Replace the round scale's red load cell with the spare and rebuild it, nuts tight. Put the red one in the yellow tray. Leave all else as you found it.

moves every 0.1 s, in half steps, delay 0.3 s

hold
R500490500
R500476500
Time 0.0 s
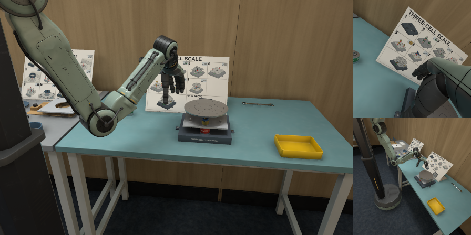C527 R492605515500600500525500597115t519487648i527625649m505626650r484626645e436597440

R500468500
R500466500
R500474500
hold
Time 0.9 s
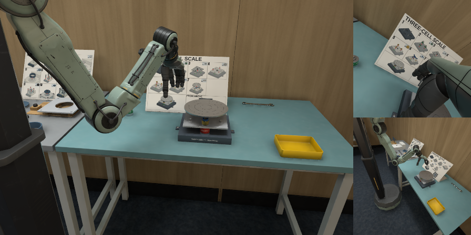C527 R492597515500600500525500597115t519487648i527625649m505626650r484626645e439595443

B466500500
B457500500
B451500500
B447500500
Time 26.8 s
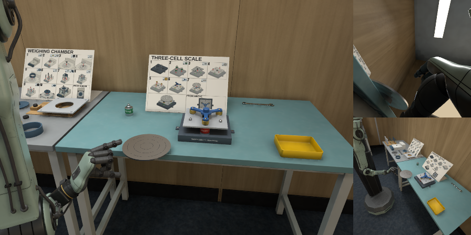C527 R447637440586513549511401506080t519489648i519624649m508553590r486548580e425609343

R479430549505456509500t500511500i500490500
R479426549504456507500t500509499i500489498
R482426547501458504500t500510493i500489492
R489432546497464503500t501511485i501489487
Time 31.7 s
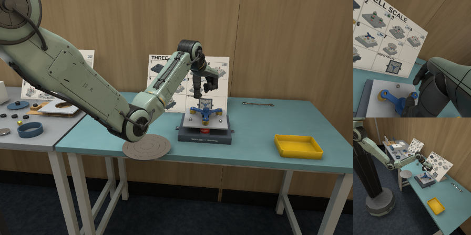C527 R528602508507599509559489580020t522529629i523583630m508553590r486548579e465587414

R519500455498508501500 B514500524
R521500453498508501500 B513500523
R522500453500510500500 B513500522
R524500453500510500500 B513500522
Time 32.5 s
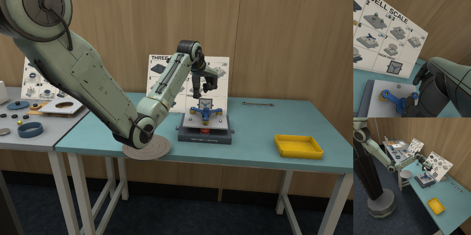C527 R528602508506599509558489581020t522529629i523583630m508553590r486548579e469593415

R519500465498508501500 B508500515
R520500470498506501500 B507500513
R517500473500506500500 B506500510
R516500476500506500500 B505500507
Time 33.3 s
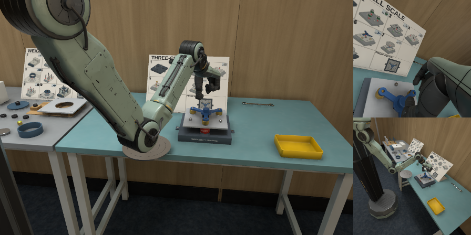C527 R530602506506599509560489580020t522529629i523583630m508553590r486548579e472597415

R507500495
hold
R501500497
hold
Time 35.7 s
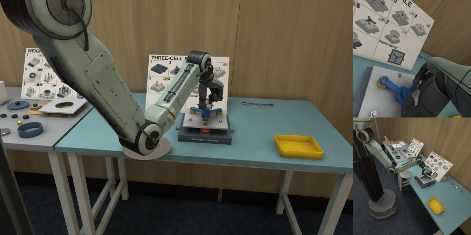C527 R533614504503600503556496583020t522529629i523583630m508553590r486548579e473597414

Rt500503500i501495500
Rt500497500i500495500
Ri500498500
Rt500501499i500498499m500500499
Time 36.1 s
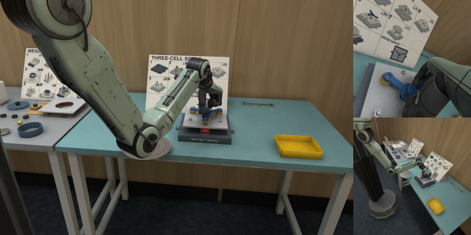C527 R533620505503600503556496583014t523533629i524579630m508553590r486548579e472599412

Rt501506498i501496497m500499496r500500497
Rt500510497i501493496r500500496
Rm500500496
R500496500t500508498i501491497m500500496r500500497
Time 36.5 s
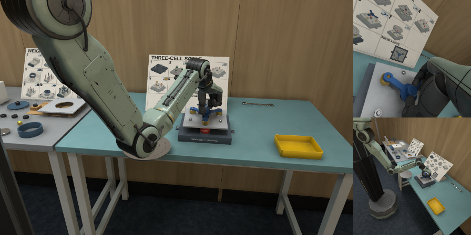C527 R533620505503600504556496583014t522532628i524576630m508553589r486548579e472599412

R500486500t501508498m500500496r500500497
R500476500m500500496r500500497
R499474498t501508497m500500496r500501497
R499474498m500500496r500501497
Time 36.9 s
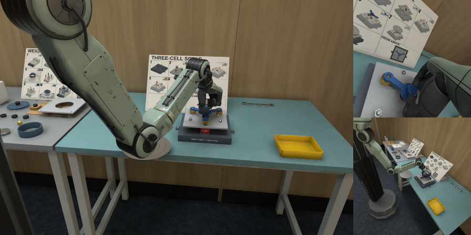C527 R533619505503600503556496583010t522535628i524576630m508552584r486548575e472599412

R500472500
R500476500m500501497r500501497
hold
R500496500
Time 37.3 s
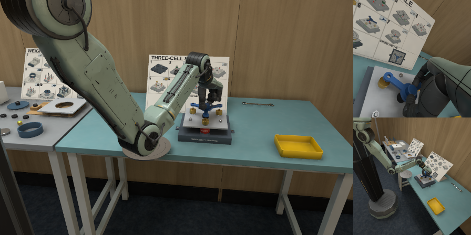C527 R533614504503600504556495583010t523535629i524576630m508552579r486549571e473598413

Rm500501499r500502498
hold
R493500503
R473500513
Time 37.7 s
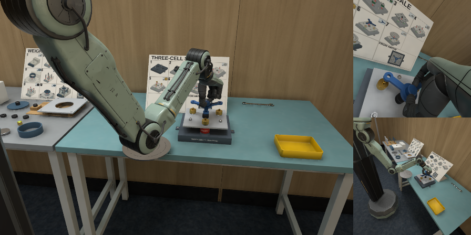C527 R533611505503600504556495583011t523535629i524576630m508553576r486550568e473597414

R449498524
R428498534
R413500542
R406500545500498500500
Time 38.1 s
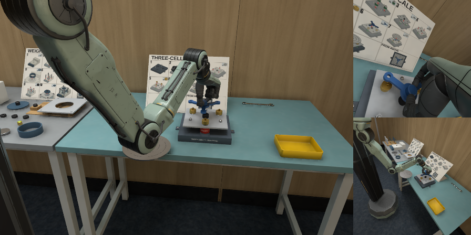C527 R529611507503600504556496583011t523535629i524576630m508554576r486552567e472597415

R404498546
R406498545
R406500545
R404500546501498502500
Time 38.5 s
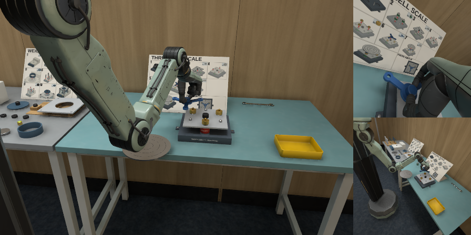C527 R510611516503600503555495583011t523535629i524576630m508554576r486552567e465598418

R404500546
R406498545
R406498545500498500500
R404500546
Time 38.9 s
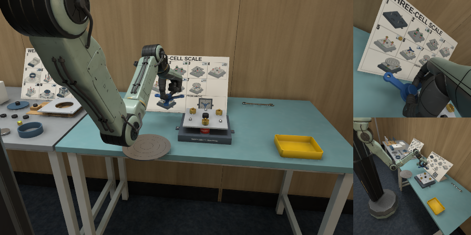C527 R488612526502600504555496583011t523535629i524576630m508554576r486552567e457597422

R405498547
R404498546
R406498545501498502500
R406498545
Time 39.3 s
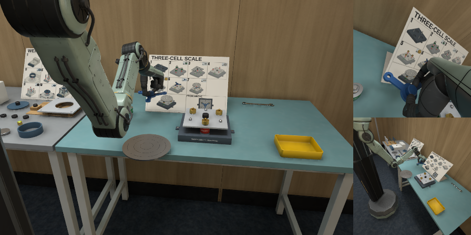C527 R467612537503600503554496584011t523535629i524576630m508554576r486552567e449594429

R406498545
R404498546502498499500
R404502546
R406510545
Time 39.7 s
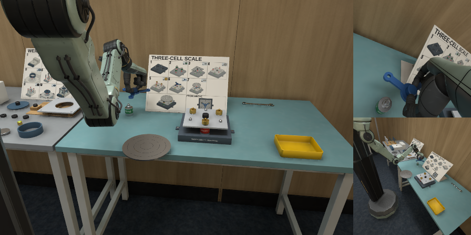C527 R446612547502600503554496584011t523535629i524576630m508554576r486552567e440589437

R414526539
R431554533501498502500
R451578523
R476590511
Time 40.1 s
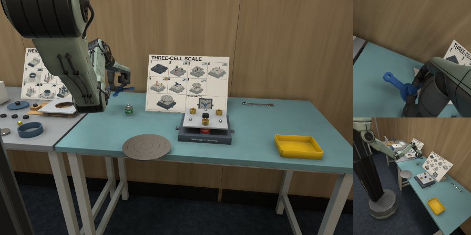C527 R425614557503600503553496585011t523535629i524576630m508554576r486552567e430580445

R494588502
R502570499
R504548499
R504530499
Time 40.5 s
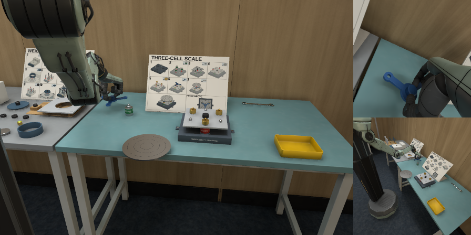C527 R416631562503600502553497585011t523535629i524576630m508554576r486552567e424575449

R502518499502500499500t500505498i501494498
R502508499t500501500i500499500
Rt500499500i500501500
hold
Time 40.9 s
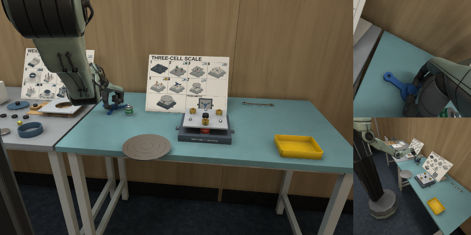C527 R416641562502600503552496585011t523535629i524576630m508554576r486552567e424575449

Rt500498500
Ri500501500
Rt500495501i499504499
Rt500495500i499506500m500499506r500498505
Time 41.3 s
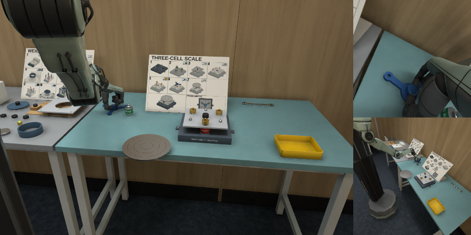C527 R416641562502600504552496585013t523534629i523578631m508554576r486552567e424575449

Rt500497500m500498509r500498506
Ri500502500m500498509r500499506
Rt500501500m500500507r500499507
R500498500m500500505r500499506
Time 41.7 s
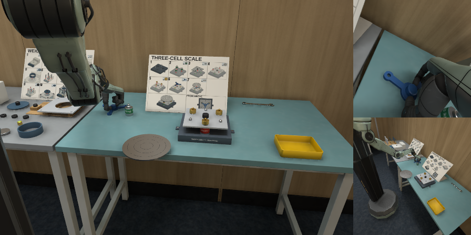C527 R417641562502600504552496585019t522530629i523581630m508554577r486552568e424576448

Rr500498505
Rm500500502r500499503
hold
R500494500t500498500i500502501
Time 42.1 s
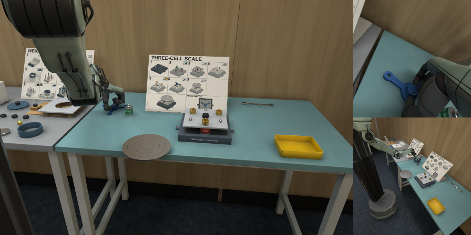C527 R417641562502600504552496585019t522529629i523583630m508552587r486549577e424576448

R500478500
R507462495
R524454484
R545456472
R566464460
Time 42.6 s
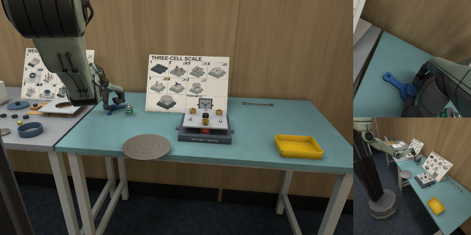C527 R416639562502600504552496585021t522528629i523584631m508552589r486548580e424576448

R579472450
R588480445
R589484442
R589488442
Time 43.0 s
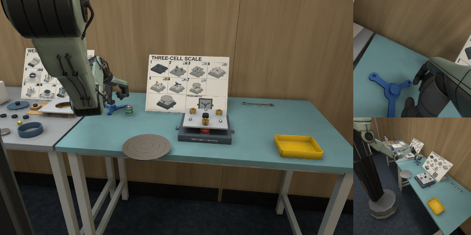C527 R423631557502600504552495585022t522527629i523585631m508552589r486548580e429584441

R592490443
R592490443
R590490444
R592492443
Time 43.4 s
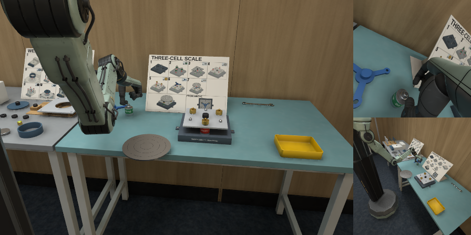C527 R445626543502600504552495585022t522527629i523585631m508552589r486548580e438593430

R592492443
R590492444
R590490444
R589490442
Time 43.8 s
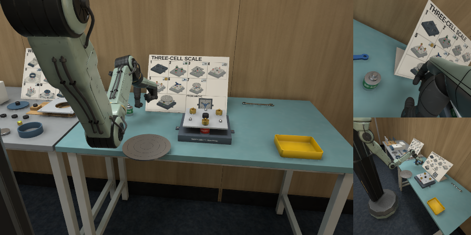C527 R465624531502600504552495585022t522527629i523585631m508552589r486548580e446599420

R589490442
R590492444
R590492444
R588490445
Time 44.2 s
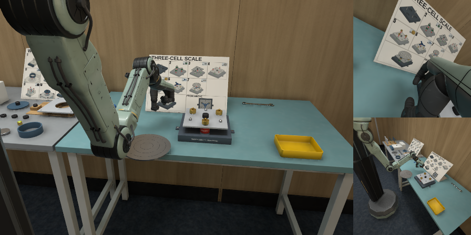C527 R484621518502600504552495585022t522527629i523585631m508552589r486548580e453603412

R590490444500502500500
R590490444
R588490445
R586492445
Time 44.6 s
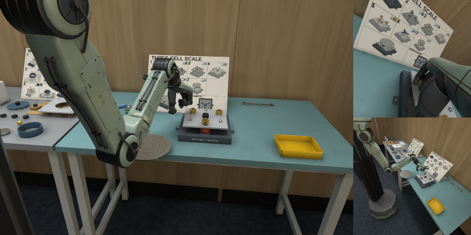C527 R502620507502600504552495585022t522527629i523585631m508552589r486548580e459604406

R578492451
R562492461
R541494473
R518498486
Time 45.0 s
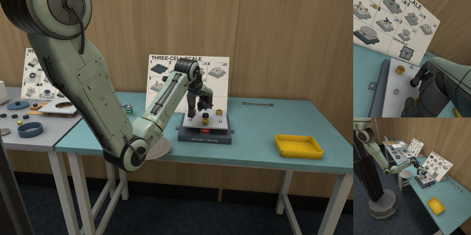C527 R521618494502600504553495585022t522527629i523585631m508552589r486548580e465604403

R503500497
hold
hold
R491512505
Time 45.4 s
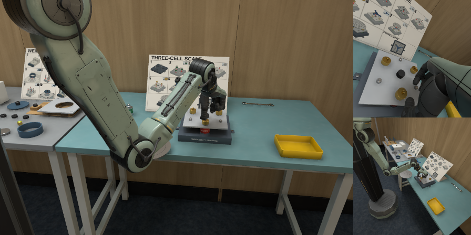C527 R533616486502600504553495585022t522527629i523585631m508552589r486548580e469603401

R483526511
R487534509
R495536504t500502500i500498500
R500530500t500505500i500494500
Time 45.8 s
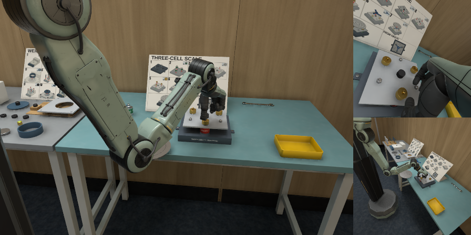C527 R533617487502600504553496585022t522527629i523585631m508552589r486548580e469603401

R499522498
Ri501494500
R500502500t500502500i501494500
Rt500500499i500499500
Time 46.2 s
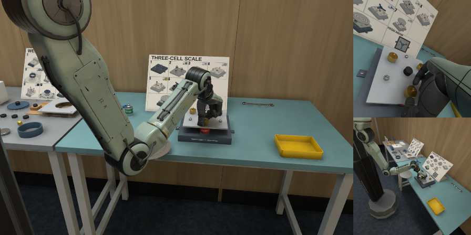C527 R531625488502600504553496585019t522529629i523583631m508552589r486548580e466605399

Ri500497498m500500499r500500499
R500500500t501504498i501495497m500500496r500500496
Rt501506497i502493496
Ri501494497m500500496r500500496
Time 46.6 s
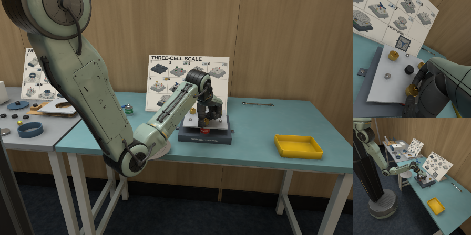C527 R531626488502600504553496585014t522532629i523577632m508552589r486548580e465605399

R500498500t500507498i501491497m500500496r500500497
R500492500m500500496r500500497
R500484500m500500496r500501497
R500480500m500500496r500501497
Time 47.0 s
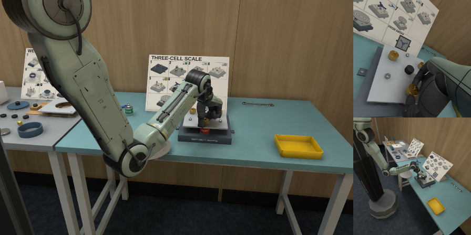C527 R531626488502600504553496585012t523533628i524577630m508552585r486548576e465605399

R500478500
R500476500m500500497r500501497
R500476500
R500484500m500501498r500501497
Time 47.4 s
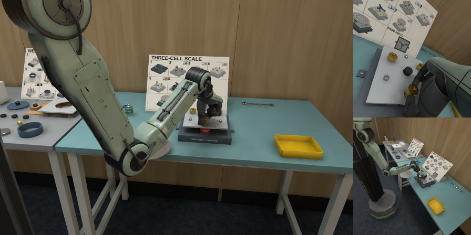C527 R531624488502600504553495585012t523533629i523577631m508552581r486549572e466604399

hold
hold
hold
R519500488
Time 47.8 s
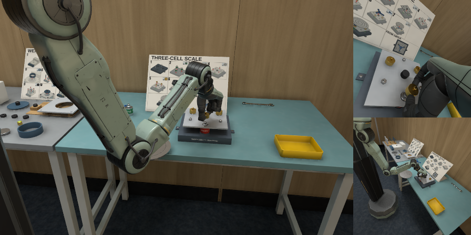C527 R531619488502600504553495585012t523534629i523577631m508553577r486550569e467604401

R541500473500502500500
R564502460
R579504450
R586510445500502500500
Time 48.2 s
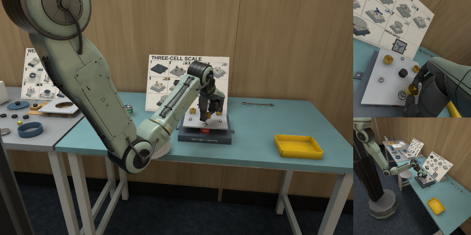C527 R534619486502600504553495585012t523534629i523577631m508553577r486551568e468604401

R586520445
R583532449499502498500
R578546453499504498500
R564562460
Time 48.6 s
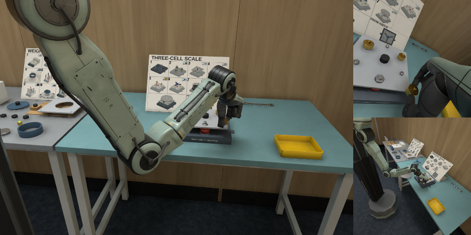C527 R549620477502600504554496584012t523534629i523577631m508553577r486551568e475602399

R547572471
R524566484
R508552493499502498500
R499534498
